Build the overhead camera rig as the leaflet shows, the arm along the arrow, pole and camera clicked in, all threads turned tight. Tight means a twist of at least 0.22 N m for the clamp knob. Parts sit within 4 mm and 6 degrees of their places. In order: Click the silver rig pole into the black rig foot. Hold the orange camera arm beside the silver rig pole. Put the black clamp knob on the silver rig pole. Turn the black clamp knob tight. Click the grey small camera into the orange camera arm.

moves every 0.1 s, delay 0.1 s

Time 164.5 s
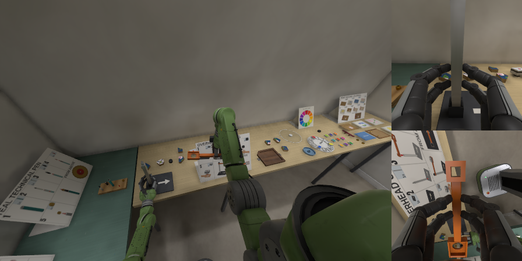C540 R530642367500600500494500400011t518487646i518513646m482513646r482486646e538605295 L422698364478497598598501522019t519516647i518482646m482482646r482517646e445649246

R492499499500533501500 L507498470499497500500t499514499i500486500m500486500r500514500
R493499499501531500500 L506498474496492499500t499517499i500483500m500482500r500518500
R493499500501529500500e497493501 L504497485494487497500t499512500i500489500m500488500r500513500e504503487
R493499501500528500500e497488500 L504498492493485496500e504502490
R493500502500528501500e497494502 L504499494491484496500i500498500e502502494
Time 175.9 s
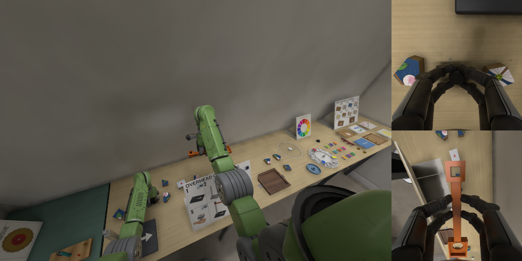C540 R509642372500600500482500598011t518486646i518513646m482513646r482486646e530601300 L430720338500600500405500468005t519511646i518490646m482488646r482513646e442642263

L500467499500493500500
L499456499500486500500i500512495m500510496r500489496
R499499498 L498449500500479500500t500492496i500514494m500512495r500488495
R495499496 L496446501499475500500t499490495i500516493m500514494r500486494
R490498493 L494445501499473500500i500516492m500515493r500485493
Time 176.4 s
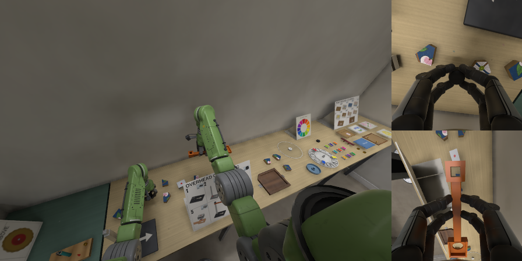C540 R508642372500600500482500598011t518486646i518513646m482513646r482486646e529602300 L429696339499600501418500442005t519511646i518490647m482488646r482513646e442642262

R480498488e492497495 L492446501499472500500e497493509
R471498483500501500500e489496492 L490447501499471499500m500515494e496494510
R469498482e488499493 L488453501499473499500i500515493m500514494e492486518
R471497483 L487460501499475500500
R472498484 L486463500499475500500
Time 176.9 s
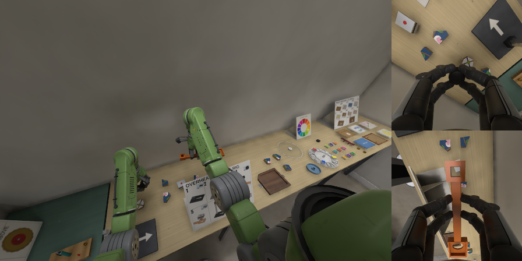C540 R495642365500600500483500599011t518486646i518513646m482513646r482486646e524601296 L424671340500600501456500410005t518511646i518490646m482488646r482512646e439637268

R470499482500501500500 L483461498499472500500
R466498480 L478457497500467500500
R464497479500501500500 L471457496501463500500
R464497479 L466461494500461500500
R468498482 L464470491500462500500
